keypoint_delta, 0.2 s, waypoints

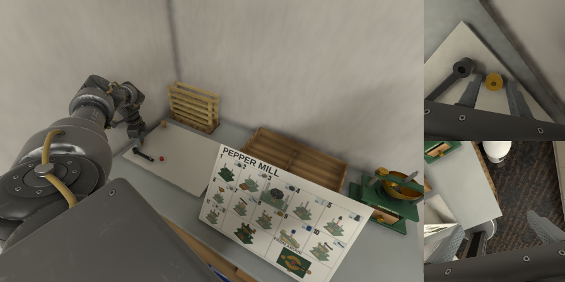R 584 354 19, 0 100 0, 74 0 -67, 110. L -353 667 684, 0 100 0, -8 0 100, 43. Base. Head 42 44. Camera 1519, 0 70 72, 100 0 0

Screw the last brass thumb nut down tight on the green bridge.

L500503500501500499501500499
